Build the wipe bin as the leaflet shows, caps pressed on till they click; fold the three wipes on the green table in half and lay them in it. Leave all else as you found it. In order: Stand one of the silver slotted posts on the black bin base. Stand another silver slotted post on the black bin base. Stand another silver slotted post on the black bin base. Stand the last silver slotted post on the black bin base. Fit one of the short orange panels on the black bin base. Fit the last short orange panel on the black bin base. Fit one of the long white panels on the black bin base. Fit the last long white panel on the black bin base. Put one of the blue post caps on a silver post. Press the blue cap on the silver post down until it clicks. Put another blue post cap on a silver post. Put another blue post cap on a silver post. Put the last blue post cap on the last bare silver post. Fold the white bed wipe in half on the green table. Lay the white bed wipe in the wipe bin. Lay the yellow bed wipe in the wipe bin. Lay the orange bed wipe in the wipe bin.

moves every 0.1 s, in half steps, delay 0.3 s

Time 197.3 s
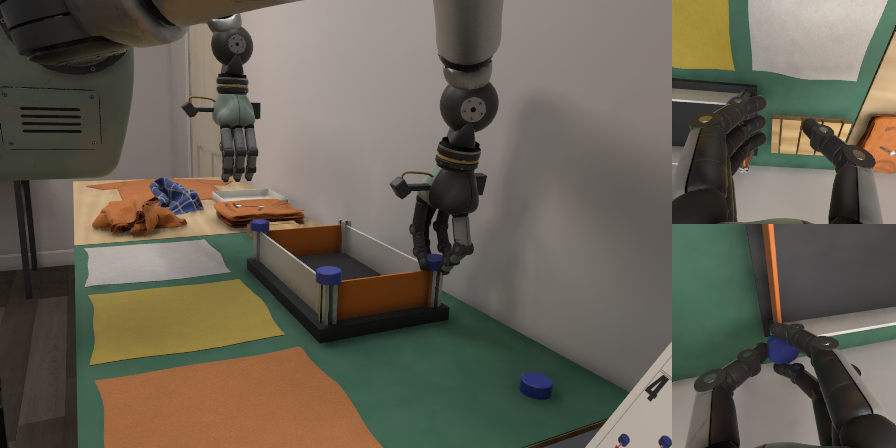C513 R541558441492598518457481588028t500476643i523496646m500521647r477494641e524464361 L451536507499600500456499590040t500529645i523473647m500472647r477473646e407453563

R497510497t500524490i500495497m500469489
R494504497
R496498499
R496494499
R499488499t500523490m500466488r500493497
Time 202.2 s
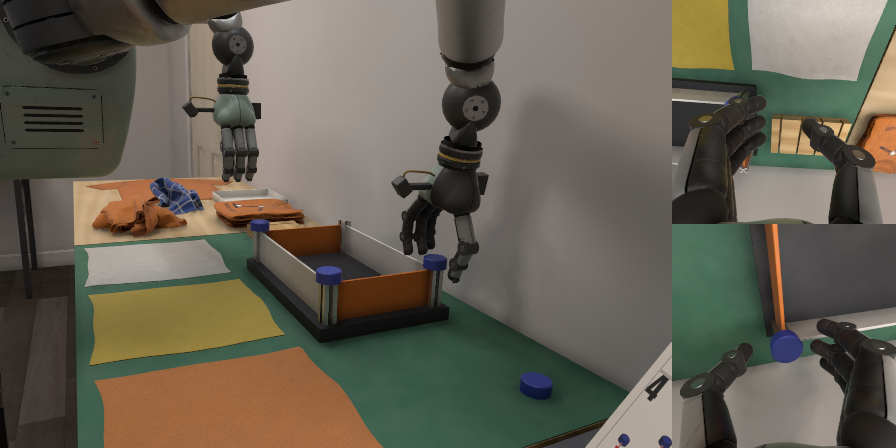C513 R541558440492598517457481588063t500456645i523541646m500537646r477545645e524463361 L451536507499600500456499590040t500529645i523473647m500472647r477473646e407453563

Rt500504500
hold
Rt500504500
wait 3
R499488499
R500476497
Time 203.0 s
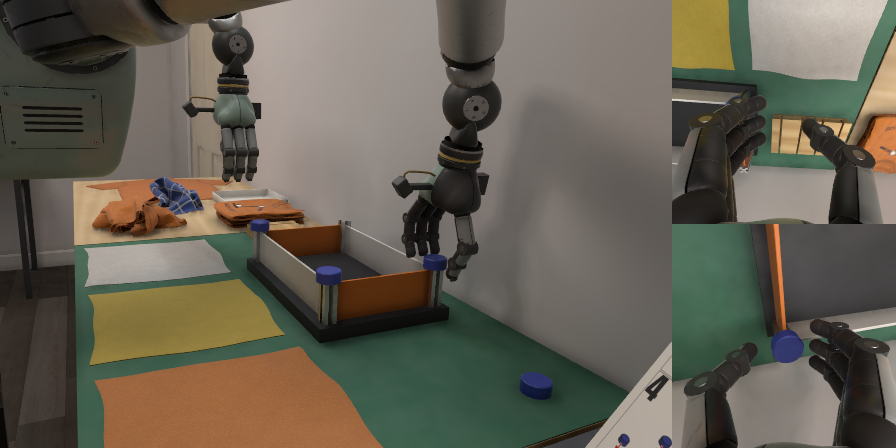C513 R541558440492598517457481588057t500462645i523536647m500536646r477536647e524463360 L451536507499600500456499590040t500529645i523473647m500472647r477473646e407453563

R504458487
R507446474499500499500
R515460454494500497500
R522484437490500496500
R526498432490500496500e490490478
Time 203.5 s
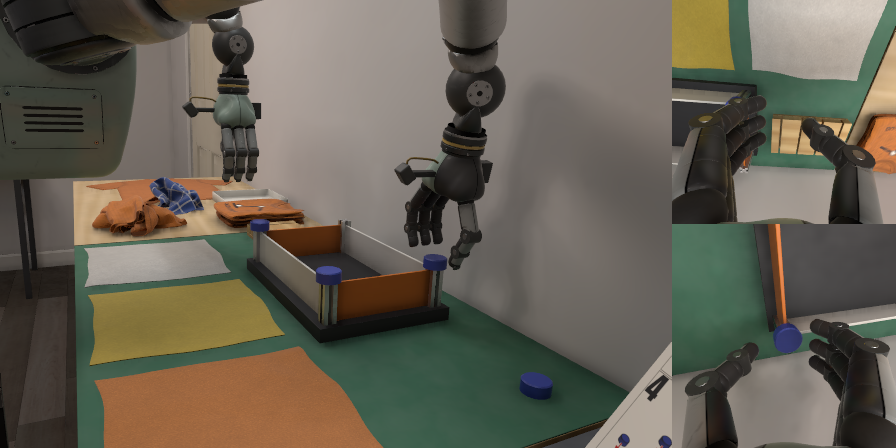C513 R542551438492598517457481588056t500462645i523536647m500536646r477536647e523461359 L451536507499600500456499590040t500529645i523473647m500472647r477473646e407453563

R528502431490500496500e490490475
R525502431491500495500e492496476
R525502431491500495500e492498476
R524508432490500496500
R526514432491500495500
